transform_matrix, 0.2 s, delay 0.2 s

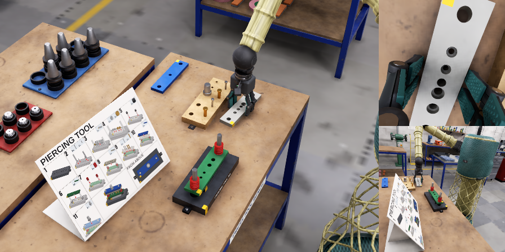R 619 -307 20, -1 -1 -100, 87 -50 0, 66. Base. Camera 651 1275 1387, 8 -73 -68, -99 -10 0
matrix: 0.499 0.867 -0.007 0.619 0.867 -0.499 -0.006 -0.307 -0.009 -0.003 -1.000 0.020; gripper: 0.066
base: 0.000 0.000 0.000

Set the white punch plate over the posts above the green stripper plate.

matrix: 0.499 0.867 -0.006 0.619 0.867 -0.499 -0.006 -0.307 -0.008 -0.002 -1.000 0.030; gripper: 0.046
